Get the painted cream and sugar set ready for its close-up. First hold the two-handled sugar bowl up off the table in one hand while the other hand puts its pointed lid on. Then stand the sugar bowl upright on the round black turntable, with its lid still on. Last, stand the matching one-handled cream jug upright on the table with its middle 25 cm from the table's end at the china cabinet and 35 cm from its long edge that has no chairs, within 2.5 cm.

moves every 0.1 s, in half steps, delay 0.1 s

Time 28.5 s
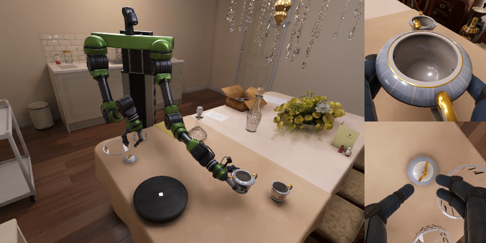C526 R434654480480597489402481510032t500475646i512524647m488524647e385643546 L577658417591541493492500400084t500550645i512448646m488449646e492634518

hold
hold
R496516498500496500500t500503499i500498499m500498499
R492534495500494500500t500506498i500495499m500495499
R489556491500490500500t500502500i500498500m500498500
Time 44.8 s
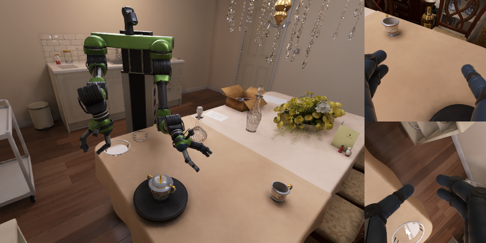C526 R412619414462591484410460485032t500475646i512524646m488524647e388584499 L529631418578546457452499412111t500564646i512436647m488437647e477646531

L650464504500482502500
L650466504502482502500
L652466504502480502500
L652466504502480502500
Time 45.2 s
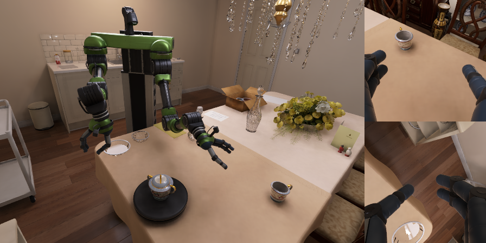C526 R412619414462591484410460485032t500475646i512524646m488524647e388584499 L559625419582547467464499407113t500565646i512436647m488436647e489639524

L652464504502482502500
L648466504502482502500
L638468503500484502500
L622472503500484502500
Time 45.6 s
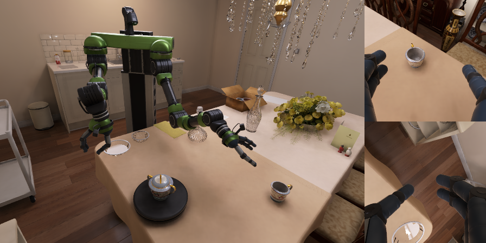C526 R412619414462591484410460485032t500475646i512524646m488524647e388584499 L585619419584549478474500403113t500565646i512435647m488436647e502628516

L600476503500488500500
L578482502500490500500
L548488503
hold
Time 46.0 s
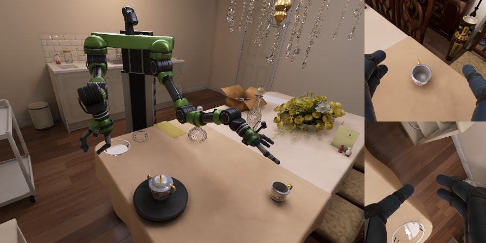C526 R412619414462591484410460485032t500475646i512524646m488524647e388584499 L605616419585550485483500401113t500565646i512435647m488436647e512616511

hold
L498496502
hold
hold
R498500504 L498500502
